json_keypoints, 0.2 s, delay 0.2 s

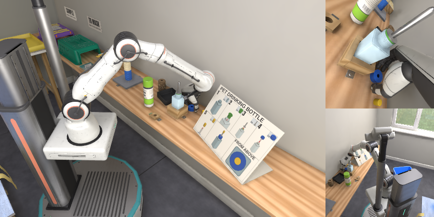R 620 282 25, 21 12 -97, -50 87 0, 56, tips 21 28 176, 34 105 178, 9 105 177, -14 57 94, -30 55 84. Base. Camera 467 -821 838, -2 80 -60, 100 2 0
{"arm": {"points": [595.7, 268.1, 141.2, 639.2, 249.7, 24.6, 601.7, 315.3, 24.7], "thumb": [21.4, 27.9, 176.3], "index": [33.5, 104.8, 177.7], "middle": [9.1, 104.6, 177.5], "ring": [-13.9, 56.8, 93.7], "little": [-29.9, 55.5, 84.2]}, "base": [0.0, 0.0, 0.000]}

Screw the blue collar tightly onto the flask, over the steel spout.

{"arm": {"points": [595.2, 268.2, 141.6, 636.5, 254.2, 25.1, 604.0, 311.0, 25.1], "thumb": [21.4, 33.9, 176.3], "index": [33.5, 100.8, 177.8], "middle": [9.1, 100.6, 177.5], "ring": [-13.9, 57.4, 93.4], "little": [-30.0, 55.8, 83.9]}, "base": [0.1, -0.1, 0.000]}
